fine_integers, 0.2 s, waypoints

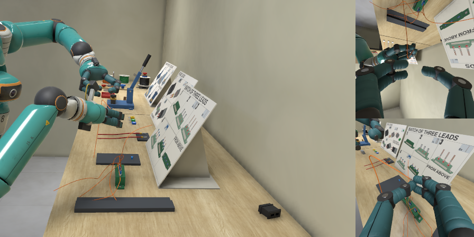R 456 -36 193, 66 68 -33, 74 -66 12, 0, tips 0 -5 144, 12 5 146, -12 3 145. L 423 59 256, 37 -81 -45, 91 41 1, 24, tips 0 21 129, 12 -20 130, -12 -20 130. Base. Camera 421 -1020 435, 21 95 -22, 98 -19 9
45556,-3570,19321,-20407,-10286,-15377,0,0,-504,14418,1152,482,14624,-1151,294,14542,42326,5910,25640,11502,17733,-6987,2389,0,2106,12888,1152,-1960,13028,-1151,-2026,13040,0,0,0

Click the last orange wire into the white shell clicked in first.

45487,-3533,20068,-20283,-12348,-14772,0,0,62,14140,1151,-110,14367,-1152,-51,14366,42323,5906,25632,11504,17735,-6987,2149,0,1955,12923,1151,-1810,12980,-1151,-1884,13044,15,-3,-1
